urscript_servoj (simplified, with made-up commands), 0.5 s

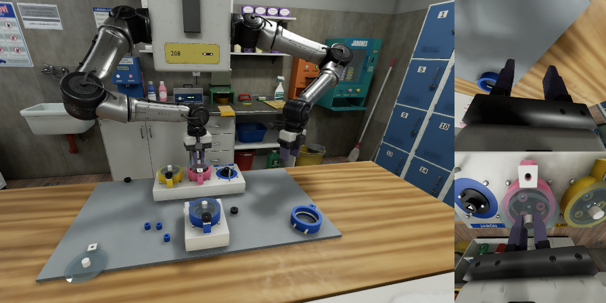R joints 58 16 -111 115 49 -79 -81, 267 -4 135, 0 0 -100, 17 -99 0, 14. L joints 48 71 -92 121 53 -63 85, 315 348 151, 0 0 -100, -42 91 0, 50. Torso joints 574. Base. Camera 1000 -38 504, -89 18 -42, 19 98 2
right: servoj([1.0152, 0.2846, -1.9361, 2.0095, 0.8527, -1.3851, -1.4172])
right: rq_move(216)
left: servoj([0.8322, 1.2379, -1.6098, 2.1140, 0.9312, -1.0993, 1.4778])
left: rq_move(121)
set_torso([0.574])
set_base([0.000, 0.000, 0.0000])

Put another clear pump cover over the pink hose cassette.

right: servoj([0.9894, 0.2797, -1.9529, 1.9653, 0.8265, -1.3538, -1.4307])
right: rq_move(255)
